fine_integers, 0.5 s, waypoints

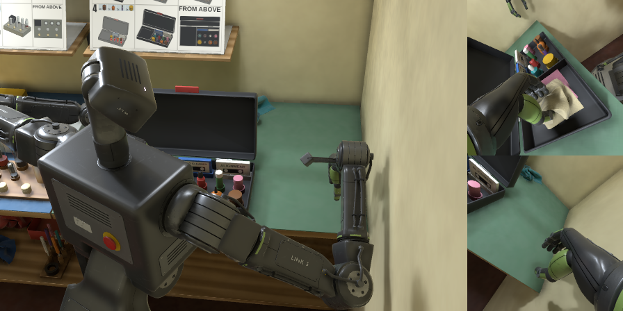R 487 -277 939, 1 0 -100, 84 54 0, 47, tips 14 16 125, 21 78 126, 4 78 126, -13 79 122, -28 81 110. L 294 262 875, -1 -1 -100, -45 89 0, 38, tips 15 -20 124, 21 -74 125, 4 -74 125, -13 -74 121, -28 -76 110. Base. Camera -544 -718 1953, 62 46 -63, 57 -82 -4
48665,-27732,93902,15022,27517,29,4720,1446,1590,12454,2139,7798,12562,393,7821,12564,-1267,7870,12181,-2753,8073,10955,29444,26200,87538,7320,-30474,53,3850,1482,-2027,12434,2095,-7378,12505,398,-7376,12528,-1273,-7409,12147,-2759,-7589,10967,0,0,0

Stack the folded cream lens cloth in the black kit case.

48674,-27740,93897,15024,27522,45,4718,1457,1565,12454,2133,7755,12565,397,7828,12561,-1262,7808,12185,-2747,8092,10952,28839,26433,94632,7312,-30475,44,4929,1475,-1463,12435,2091,-7803,12505,397,-7904,12532,-1275,-7974,12146,-2758,-8156,10910,-5,6,1
